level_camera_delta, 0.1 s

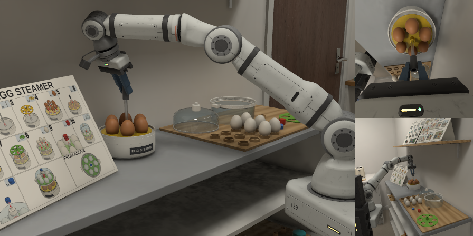R -159 275 1507, 33 89 31, -69 0 72, 19. Base. Camera 477, 0 24 97, 100 0 0

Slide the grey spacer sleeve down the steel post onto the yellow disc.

R500511500500500499482 B500500500
